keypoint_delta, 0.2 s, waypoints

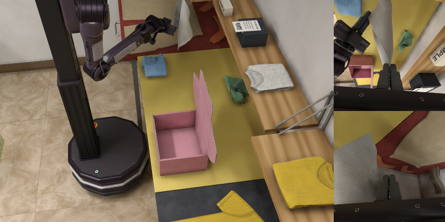R 21 1167 1596, 45 64 62, -81 0 59, 2. L 68 953 1599, 29 85 -44, 95 -18 27, 3. Base. Camera 1397, -1 75 66, 100 1 0

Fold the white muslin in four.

R500501499496500503504500498 L500501500505499502496500500 B500500500
